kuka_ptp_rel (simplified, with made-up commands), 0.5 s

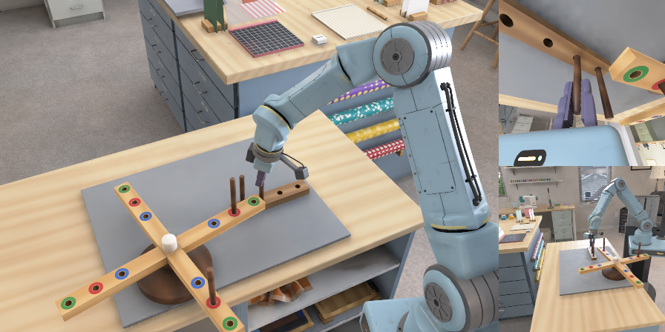R joints 75 34 28 110 -29 37 -23, 368 -401 101, 16 -7 -98, 39 92 0, 10. Torso joints 497. Base. Camera 458 428 882, -6 -75 -66, -100 9 -1

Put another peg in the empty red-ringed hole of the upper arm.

PTP_REL {A1 -3.36, A2 -0.13, A3 0.38, A4 -11.98, A5 -0.76, A6 13.47, A7 -3.58}
GRIP(0.3)
